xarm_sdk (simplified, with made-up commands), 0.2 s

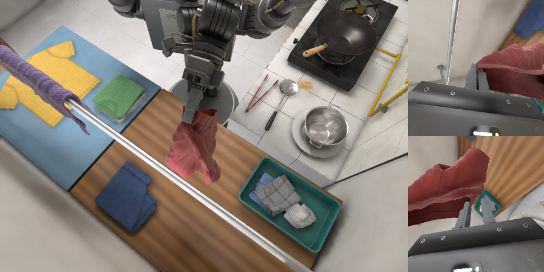R 452 117 1103, 70 24 -67, -66 -14 -74, 24. L 617 136 1276, 86 -12 -50, -49 7 -87, 2. Base. Camera 841 224 1751, -37 -9 -93, -22 98 -1
right.set_servo_cartesian([451.9, 116.8, 1102.6, -132.4, 3.8, -74.3])
right.set_gripper_position(185)
left.set_servo_cartesian([617.0, 136.1, 1276.1, -119.7, 0.0, -98.2])
left.set_gripper_position(16)
base.move(0.0, 0.0, 0.0)

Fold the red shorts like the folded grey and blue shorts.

right.set_servo_cartesian([459.2, 130.1, 1107.2, -134.1, 6.8, -76.1])
left.set_servo_cartesian([617.2, 136.2, 1276.1, -119.7, 0.1, -98.2])
left.set_gripper_position(0)
base.move(0.1, 0.0, 0.0)
